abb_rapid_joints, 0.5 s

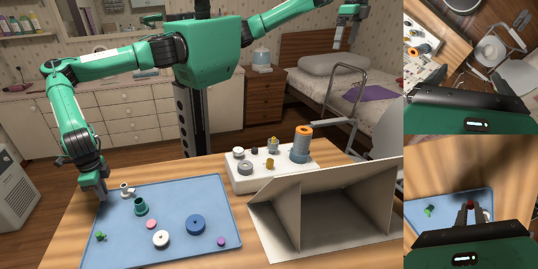R joints 98 109 -117 103 -97 72 116, 312 -682 60, 0 0 -100, -87 50 0, 17. L joints 120 39 -102 91 -67 97 -129, 597 211 414, 0 0 -100, 0 100 0, 110. Torso joints 647. Base. Camera 928 -697 579, -69 49 -53, 62 78 -8
T_ROB_R: MoveAbsJ [97.8,108.8,-116.5,102.9,-97.1,71.9,115.6], vmax, fine, tool0;
T_ROB_R: g_MoveTo 17.2;
T_ROB_L: MoveAbsJ [120.4,39.2,-102.0,91.5,-66.6,97.0,-128.7], vmax, fine, tool0;
T_ROB_L: g_MoveTo 110.0;
Set_torso [646.7];
Set_base [0.0,0.0,0.0];

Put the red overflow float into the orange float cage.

T_ROB_R: MoveAbsJ [98.2,103.2,-109.1,113.5,-96.4,80.9,123.4], vmax, fine, tool0;
T_ROB_R: g_MoveTo 13.5;
